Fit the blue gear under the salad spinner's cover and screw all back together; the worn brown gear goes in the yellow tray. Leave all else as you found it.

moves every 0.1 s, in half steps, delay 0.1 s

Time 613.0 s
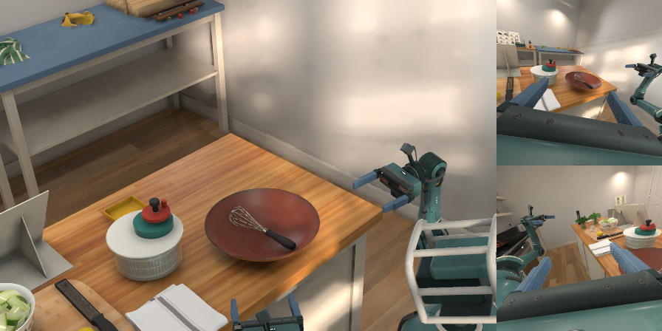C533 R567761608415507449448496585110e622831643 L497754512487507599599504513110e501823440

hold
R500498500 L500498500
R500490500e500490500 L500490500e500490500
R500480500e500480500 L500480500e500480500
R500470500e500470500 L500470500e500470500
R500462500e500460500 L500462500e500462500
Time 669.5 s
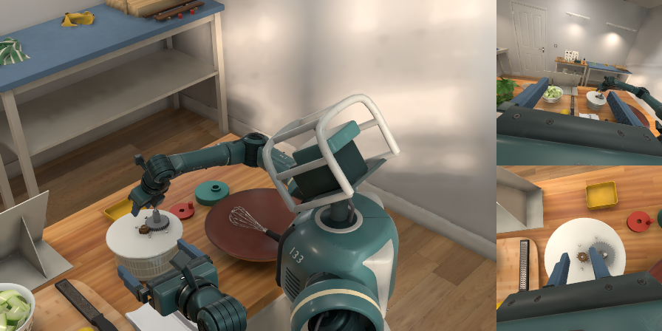C533 R410789640460586533564500577038e494755663 L449695481439507579580504560110e488764421

R500526500
R500542500
R501548502
R501548502
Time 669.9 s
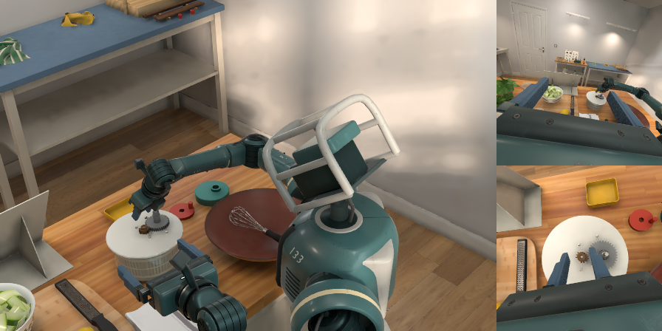C533 R410793640460586533564500577038e494757663 L449695481439508579580504560110e488764421

R500542500
R500534500
R500522500
R500512500
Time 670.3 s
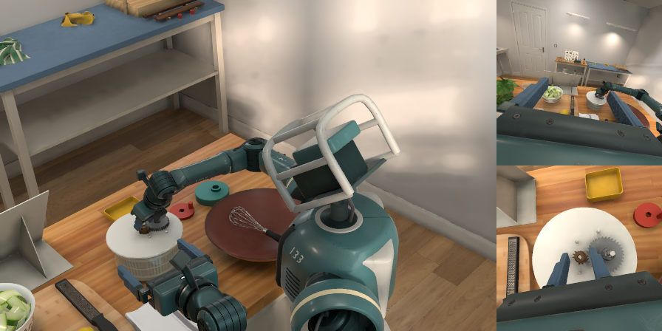C533 R410802641460586533564500577038e495759663 L449695481439508579580504560110e488764421

hold
hold
R500500500500500500462
hold
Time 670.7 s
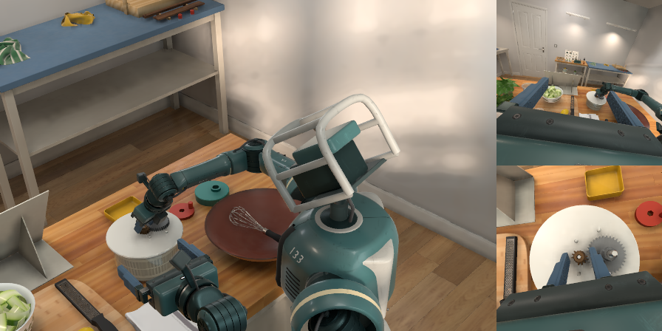C533 R410804641460586533564500577038e495760663 L449695481439507579580504560110e488764421

hold
hold
hold
hold
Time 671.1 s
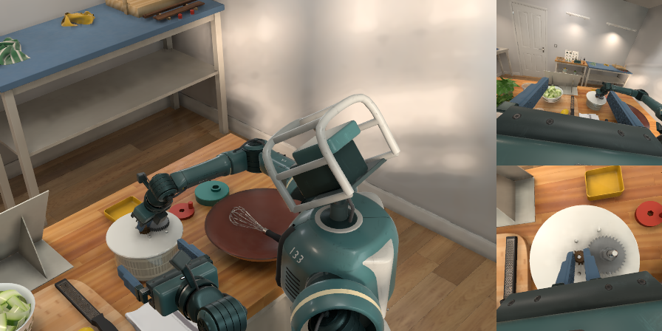C533 R410804641460586533564500577017e495760663 L449695481439507579580504560110e488764421

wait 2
R500480500
R500458500
R500430500
R498422507
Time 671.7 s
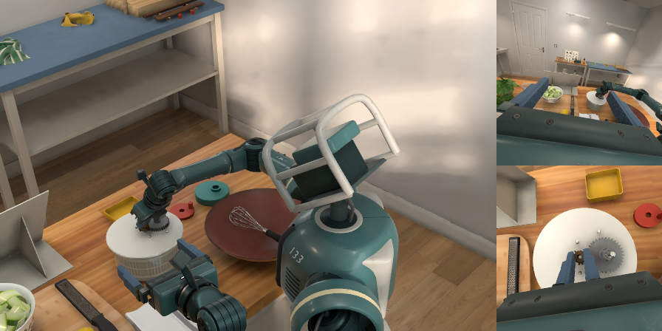C533 R410800641460586533564500577017e495759663 L449695481439508579580504560110e488764421

R487448538500496500500
R476488573501492502500
R469518599503488503500
R466532604503488503500
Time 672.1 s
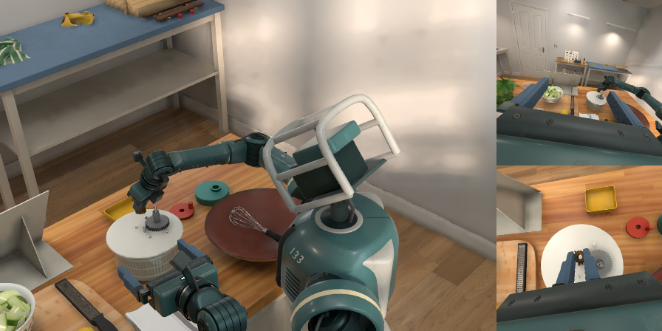C533 R408789648459586532562500579017e496755664 L449695481439507579580504560110e488764421

R466538604501488504500
R466542604502486506500e513502507
R467548603504486505500
R469554599504488505500
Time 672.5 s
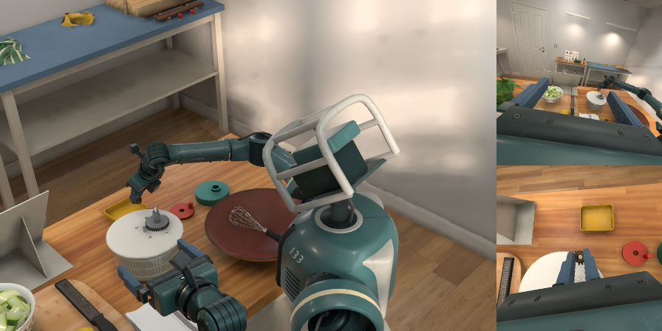C533 R400797669454584529554501584017e499756666 L449695481439507579580504560110e488764421

R470564591503488503500
R472570589504488505500
R475576577504488505500
R479578563504488505500
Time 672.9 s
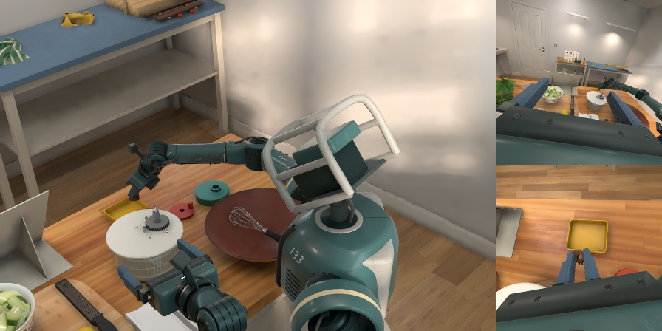C533 R394809689450583526547500589017e496760663 L449695481439508579580504560110e488764421

R486566540503490503500
R492550522
R496526508501498502500
hold
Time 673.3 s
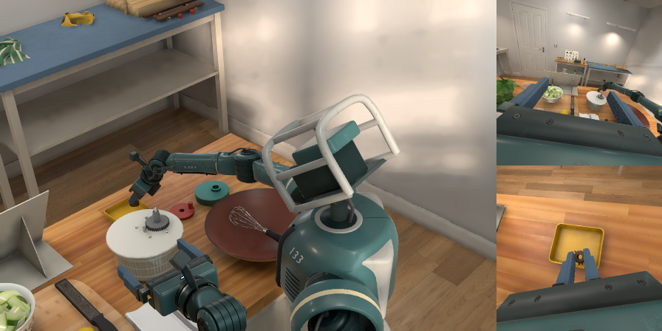C533 R391822699447581524541500591017e489766657 L449695481439508579580504560110e488764421

hold
R500500500
hold
hold
hold
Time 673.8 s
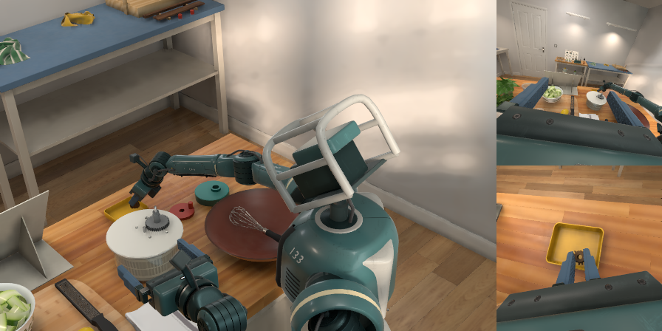C533 R391824699446581524540500591017e489766657 L449695481439508579580504560110e488764421

hold
R499500498
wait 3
R498512501
R498524501
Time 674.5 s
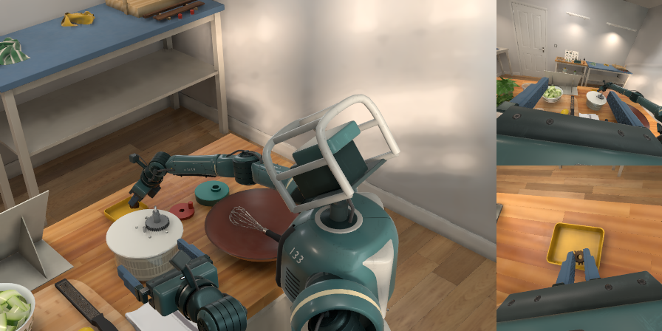C533 R391824699446581524540500591017e488766657 L449695481439508579580504560110e488764421

R497532503
R497530503
R498526501
R501518502
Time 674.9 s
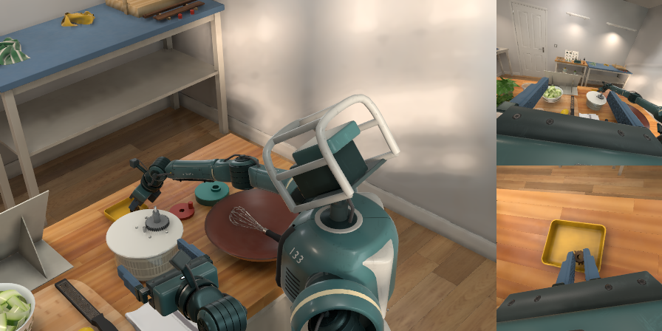C533 R390829699446581524540500591017e485769653 L449695481439508579580504560110e488764421

R500510500
hold
hold
hold
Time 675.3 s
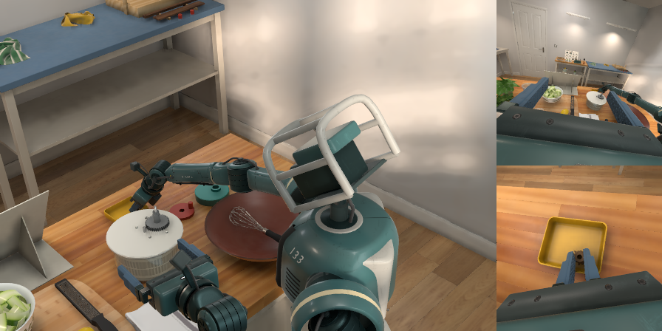C533 R390831700446581524540500591017e484770652 L449695481439507579580504560110e488764421

R500500500
R500498500500500500512
hold
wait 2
R500498500
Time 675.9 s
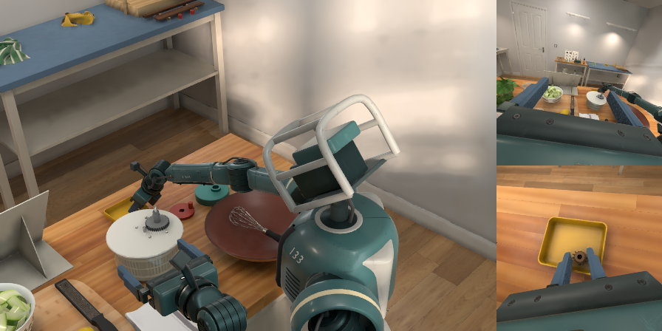C533 R390831699446581524540500591029e485770652 L449695481439508579580504560110e488764421

R500484500
R502466499500498500500
R505440493500494500500
R512424486499490498504
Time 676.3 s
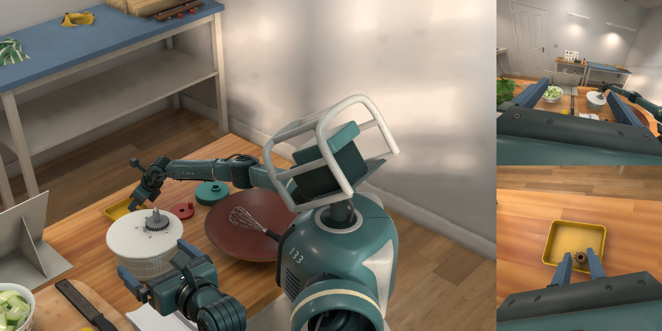C533 R391827699446581523540500592029e486768654 L449695481439508579580504560110e488764421

R527418470499482498500
R543422455499476498504
R555432443499472498500
R557440436499470498500
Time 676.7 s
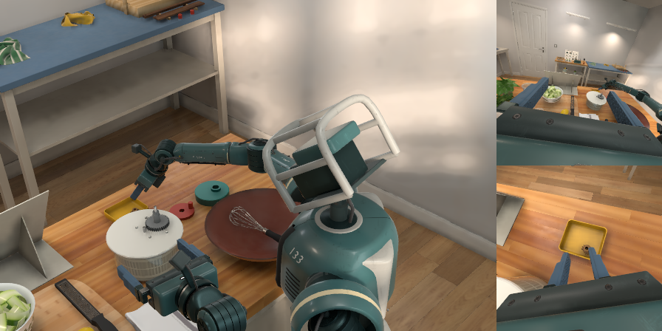C533 R397810692444581516527500596035e499761664 L449695481440507579580504560110e488764421

R560446431497468500500
R563448429497468500505
R566454426498470501500
R566458426498470501503
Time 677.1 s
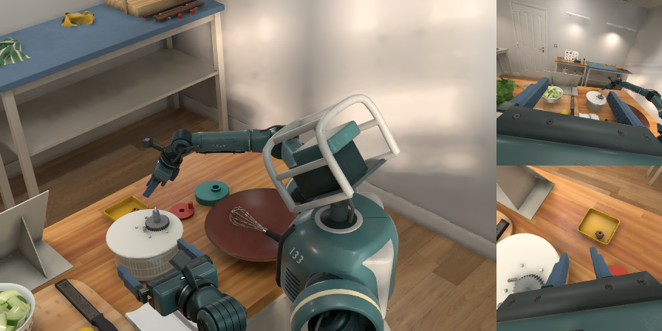C533 R410798678442581503505500600040e515755672 L449695481440507579580504560110e488764421

R568466425498470501500
R569470424498468504500
R566478426498470504500
R560484434498474504503
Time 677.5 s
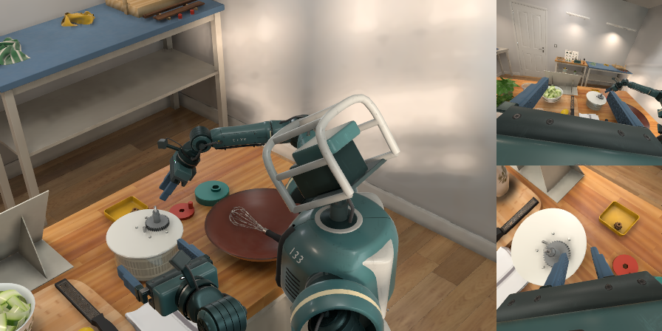C533 R424791662441580491484500599043e530749675 L449695481440507579580504560110e488764421

R545492448498480501500
R531496465498486501500
R515498483
hold
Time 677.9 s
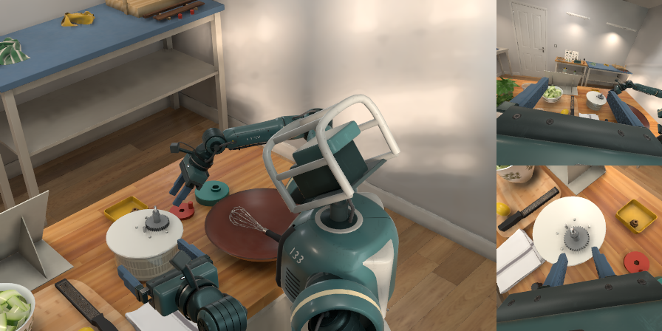C533 R433790653441579483472500596046e539744675 L449695481439507579580504560110e488764421

hold
hold
B499500497
B496498489
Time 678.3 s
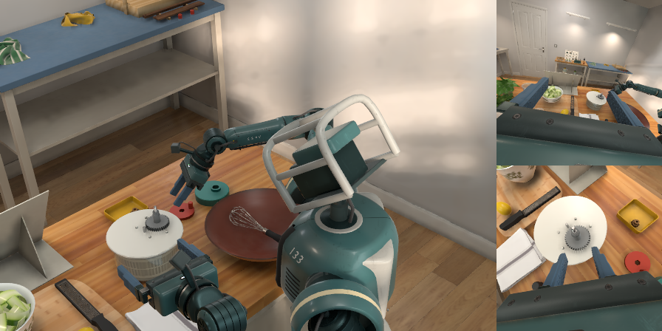C533 R433790653441579483472500596046e540744675 L449695481440508579580504560110e488764421

B493496478
B489493466
B486492454
B482490444
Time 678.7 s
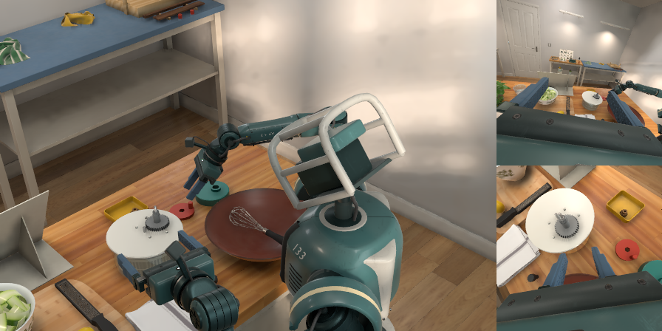C533 R445790663440579487479500598046e550744676 L448696490446507584584504554110e484764426

R501500499 B479489436
B477487429
B476487424
B475486420
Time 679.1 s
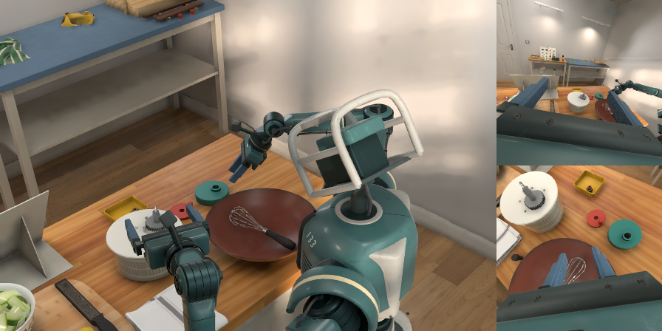C533 R479790684438579499498500600046e583744677 L450695514462508592593504537110e473764443

R500500500 B473486418
B473486419
B474487421
B476488425
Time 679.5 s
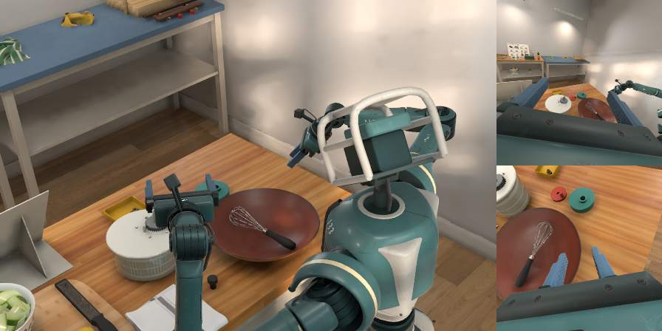C533 R527790701440579513521500598046e625744670 L458695543485508599599504515110e464764468

B478488430
B481489437
B483490446
B486492456
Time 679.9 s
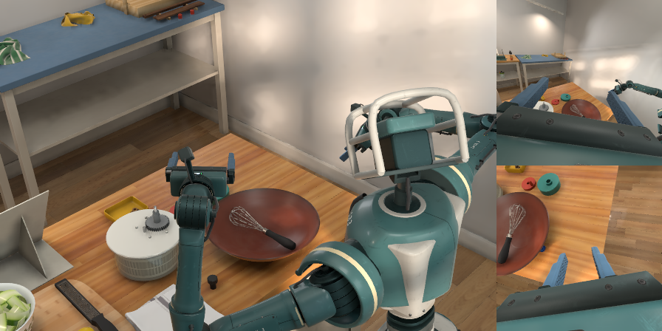C533 R568790706443579525540500592046e660744656 L469695564505508600600504495110e461764490

B490494468
B494497480
B497499491
hold
